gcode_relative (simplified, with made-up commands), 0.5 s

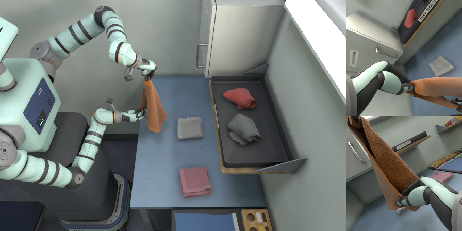R 429 162 200, 59 76 -28, 79 -61 1, 0, tips 13 33 106, 18 43 106, 5 43 107. L 484 161 418, -10 25 -96, -93 -38 0, 0, tips 15 -31 105, 18 -43 106, 3 -41 104. Base. Camera 606 -588 1072, -2 63 -77, 100 1 -2

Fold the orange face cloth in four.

T1 G91 G1 X-7.0 Y-39.3 Z21.8 A-5.9 B2.7 C6.4 S0.0
T2 G91 G1 X-0.1 Y-2.3 Z0.1 A-4.4 B1.5 C5.7 S0.0
